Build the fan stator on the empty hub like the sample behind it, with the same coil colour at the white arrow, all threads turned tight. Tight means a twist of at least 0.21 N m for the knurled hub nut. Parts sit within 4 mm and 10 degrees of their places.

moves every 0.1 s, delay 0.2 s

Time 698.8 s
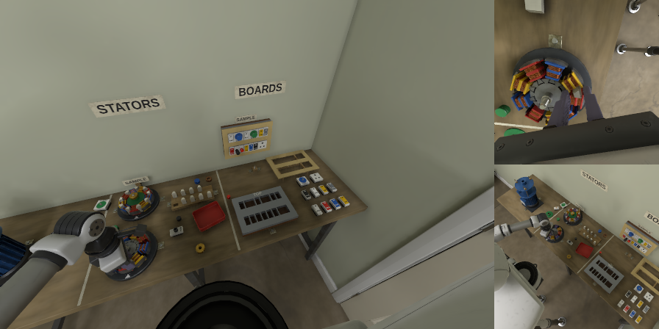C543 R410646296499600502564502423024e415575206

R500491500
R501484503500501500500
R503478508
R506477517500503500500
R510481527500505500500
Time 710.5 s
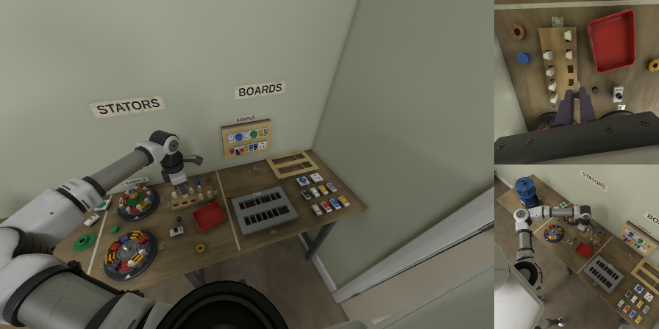C543 R438631354500600500556500417011e409569270

R472499455500453500500
R472500455500452500500
R473500455500453500500
R475502458500456500500
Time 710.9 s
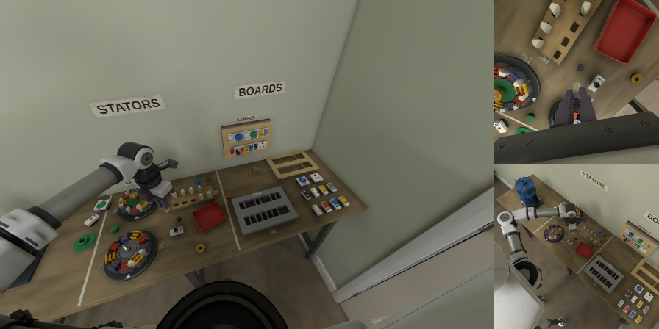C543 R426630335500600500596501472011e406566249

R477505462500460500500
R482509470499468500500
R487512480499478500500
R494513490500489500500
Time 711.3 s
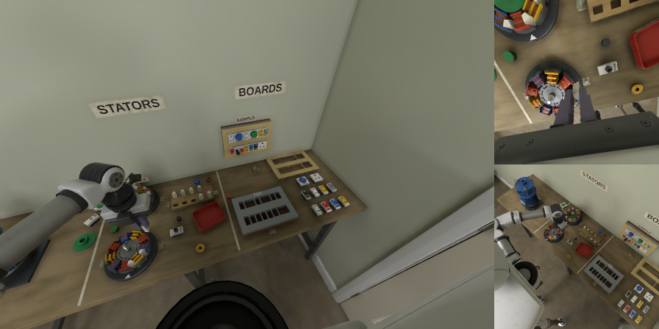C543 R416632317500600500594500535011e408564229

R498511496500496500500
hold
R500501500
hold
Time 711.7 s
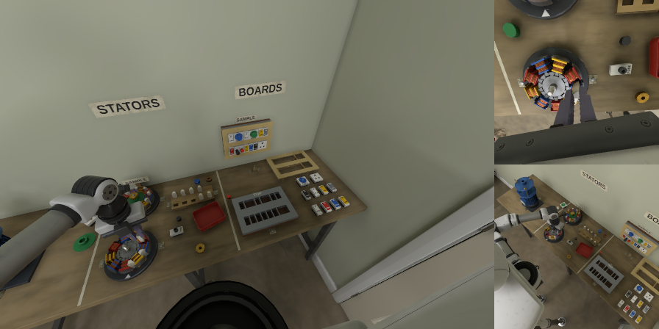C543 R413637313500600500587500549011e409566224

hold
R500506500
R501511500501500500500
R501516500
R500518500
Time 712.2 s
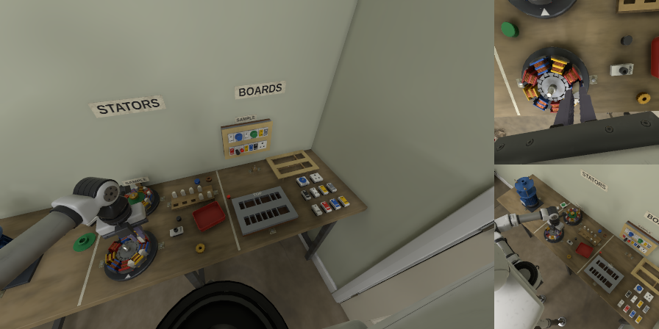C543 R413638313500600500587500549011e409566224

R500517500
R500513500
R500507500
hold
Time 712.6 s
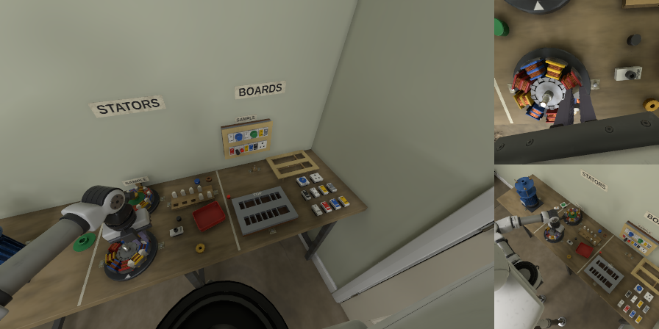C543 R413646313500600501587500549011e409570224

hold
R500501500500500500513
hold
hold
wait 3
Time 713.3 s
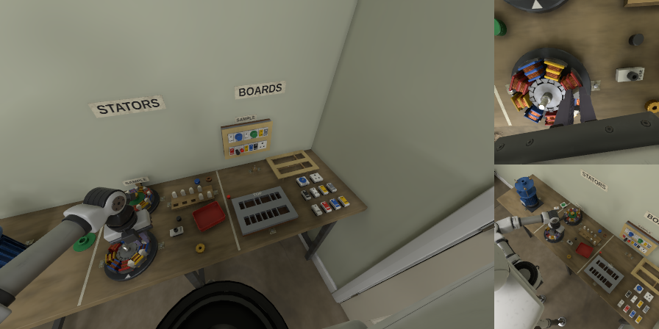C543 R413646313500600501587500549019e408571224

R500497500
R500490501
R503482504500504500500
R507477509500509500500
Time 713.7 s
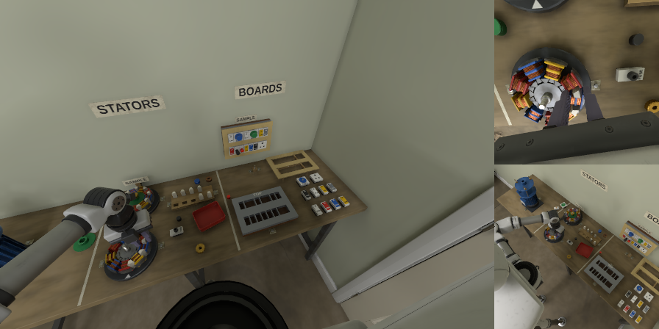C543 R413645313500600501587500549024e409570224

R514478519500518500500e497494519
R522483530500529500500
R529491540499539500500
R534499546499546500500
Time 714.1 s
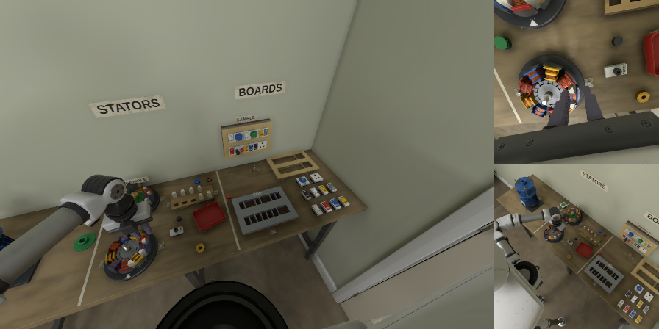C543 R417637317500600501593500536024e408567228

R537504549500549500500
R537505550500549499500
R537506550500549499500
R536507548500548500500
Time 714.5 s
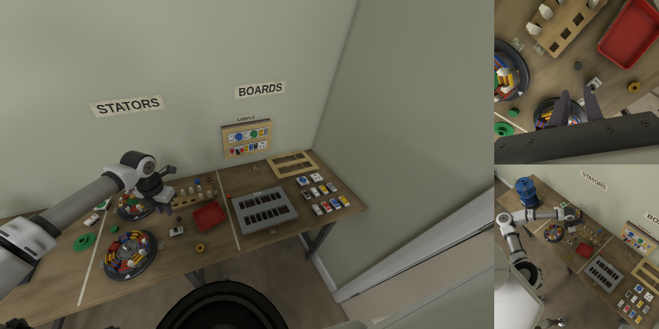C543 R433636339500600500592500462024e407568257

R531509542501542500500
R524511533501533500500
R516511522501523500500
R509510512500513500500
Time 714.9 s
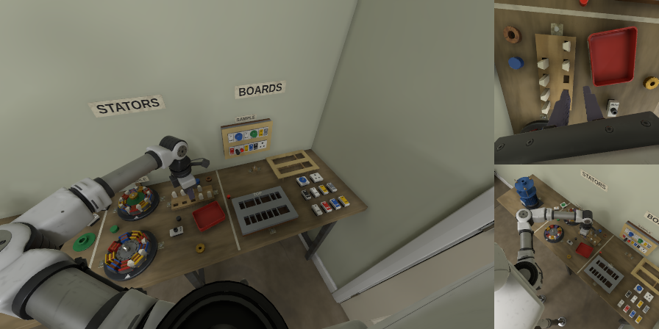C543 R446638357500600499554499416024e410571275

R504508505500505500500
hold
hold
hold
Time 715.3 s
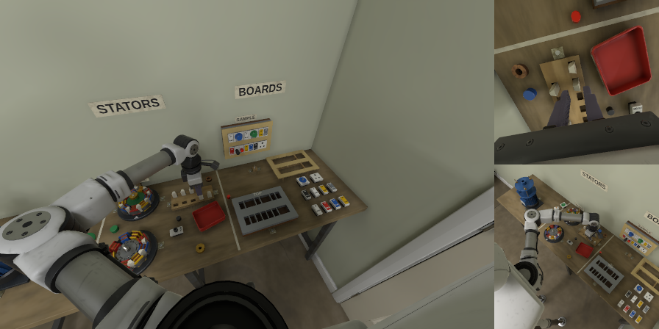C543 R451643364500600499533499406024e413574283

hold
R500506500
R500512500
R500514500
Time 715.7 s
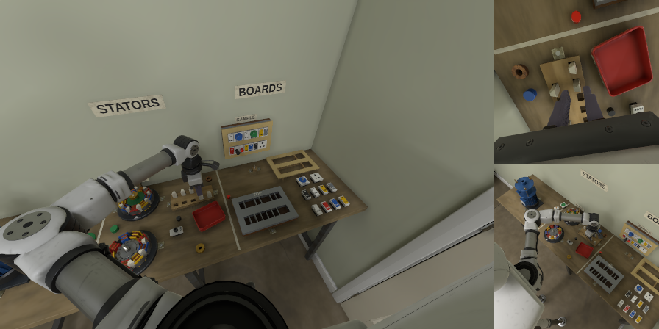C543 R450644364500600500533500406024e413574283

R500512500
R500507500
hold
hold
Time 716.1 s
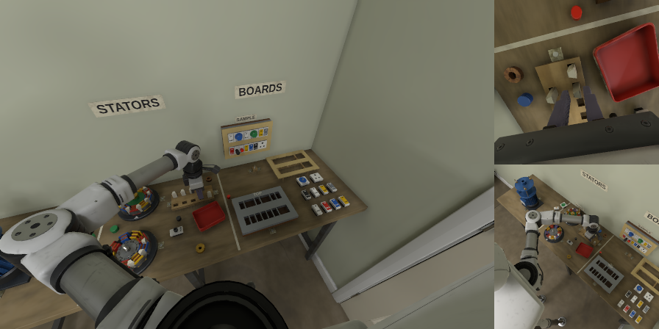C543 R450649364500600500533500406024e413576283

R500500500500500500476
hold
hold
hold
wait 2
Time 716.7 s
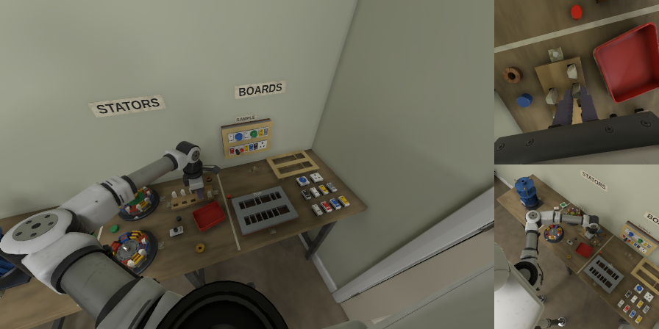C543 R450649364500600500533500406011e413577283

R500498500
R500493500
R499486500
R498476499500498500500e499490497
R497468496500495500500e498487494
